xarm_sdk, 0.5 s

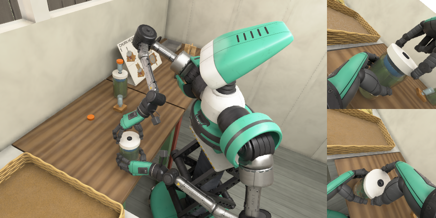R 390 -73 172, -1 1 -100, 99 -10 -1, 85, tips 14 -3 125, 23 98 127, 6 96 125, -10 43 56, -22 42 51. L 388 -67 85, 11 -97 -24, -99 -12 0, 85, tips 15 1 125, 21 -100 125, 4 -100 125, -13 -98 122, -28 -96 106. Base. Camera 538 568 880, -32 -71 -63, -94 32 11
right.set_servo_cartesian([390.1, -73.3, 171.6, -179.2, -0.6, 84.3])
right.set_gripper_position(749)
right.move_thumb(14.4, -2.6, 124.6)
right.move_index(23.3, 97.7, 126.7)
right.move_middle(5.6, 96.5, 125.0)
right.move_ring(-10.1, 42.6, 55.8)
right.move_little(-21.7, 41.8, 51.0)
left.set_servo_cartesian([387.5, -66.6, 85.3, 179.2, -76.4, -82.6])
left.set_gripper_position(756)
left.move_thumb(15.2, 0.8, 124.7)
left.move_index(20.7, -99.5, 125.2)
left.move_middle(3.7, -99.7, 125.5)
left.move_ring(-12.5, -98.4, 121.7)
left.move_little(-28.1, -96.0, 106.5)
base.move(0.0, 0.0, 0.0)

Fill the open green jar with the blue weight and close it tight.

right.set_servo_cartesian([390.6, -72.8, 169.3, -179.4, 1.2, 22.8])
right.set_gripper_position(628)
right.move_thumb(15.0, 2.4, 125.1)
right.move_index(23.2, 96.1, 127.2)
right.move_middle(6.1, 93.9, 125.0)
right.move_ring(-10.3, 42.8, 55.7)
right.move_little(-21.3, 41.8, 50.8)
left.set_servo_cartesian([387.7, -66.5, 85.0, 178.8, -76.4, -82.2])
left.set_gripper_position(626)
left.move_thumb(15.4, -43.1, 119.7)
left.move_index(20.1, -79.3, 127.3)
left.move_middle(4.4, -85.6, 125.5)
left.move_ring(-12.4, -90.6, 122.7)
base.move(0.1, 0.1, 0.0)
